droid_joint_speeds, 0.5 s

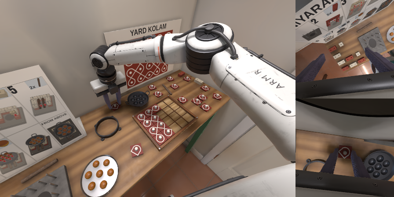R joints 100 -1 -112 61 105 -70 38, 562 35 29, 13 5 -99, 36 -93 0, 40. L joints 31 117 -8 117 123 -100 21, 275 430 238, 0 0 -100, 0 -100 0, 128. Torso joints 329. Base. Head -16 45. Camera 148 -22 450, 68 -19 -71, -27 -96 0

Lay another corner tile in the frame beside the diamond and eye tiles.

[-0.02, 0.00, 0.00, -0.01, -0.01, 0.01, 0.00, 1.00, 0.00, 0.00, 0.00, 0.00, 0.00, 0.00, 0.00, 0.00, 0.000, 0.000, 0.000, 0.000, 0.00, 0.00]
